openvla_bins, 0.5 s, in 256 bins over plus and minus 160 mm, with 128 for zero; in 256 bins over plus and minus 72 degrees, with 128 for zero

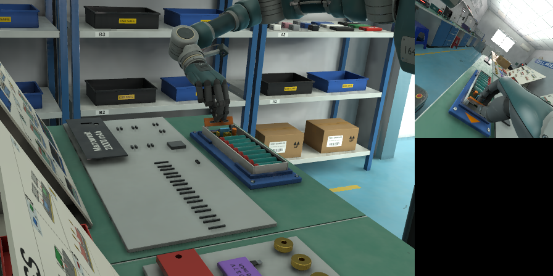R 26 -51 1189, 14 99 3, 44 -3 -90, 0, tips 15 39 124, 24 54 125, 6 54 124, -10 43 56, -22 42 51. Base. Camera 419, 7 -93 -35

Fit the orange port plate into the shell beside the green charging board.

130 131 123 153 125 140 0 128 128 128 127 127 128 128 129 129 128 128 128 128 128 128 128 128 128
